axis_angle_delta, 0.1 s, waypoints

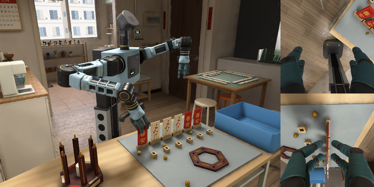R 330 -395 128, 22 31 -93, -81 59 0, 18, tips 18 -17 131, 19 17 131, -19 17 131, -19 -17 131. L 430 130 291, 0 0 -100, 0 -100 0, 112, tips 19 66 131, 19 -66 131, -19 -66 131, -19 66 131. Base. Camera 677 -1262 620, -36 88 -32, 93 37 -1

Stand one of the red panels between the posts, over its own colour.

right position: 0.0 0.1 -0.2; rotation: -0.25 0.68 -0.69 0.6; gripper: 0.8; thumb: 0.0 0.5 0.0; index: 0.0 -0.5 0.0; middle: 0.0 -0.4 0.0; ring: 0.0 0.5 0.0
left position: 0.0 0.0 0.0; rotation: -0.68 -0.73 0.03 0.1
base: 0.0 0.0 0.0
